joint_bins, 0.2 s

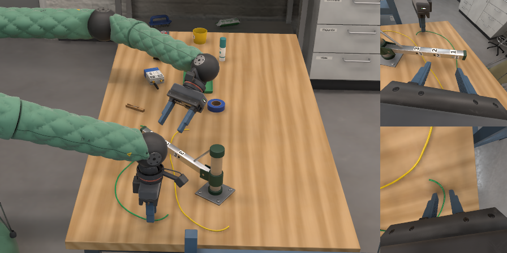R joints -56 139 35 83 121 -64 23, 889 -442 875, 0 -1 -100, 0 -100 1, 27. L joints 89 13 -85 58 140 -81 100, 911 -143 965, -43 -70 -57, -86 52 0, 61. Torso joints 533. Camera 1072 -1642 1956, -6 83 -55, 100 8 2

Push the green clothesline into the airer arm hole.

126 127 131 126 128 128 117 64 128 128 128 128 128 128 128 141 128
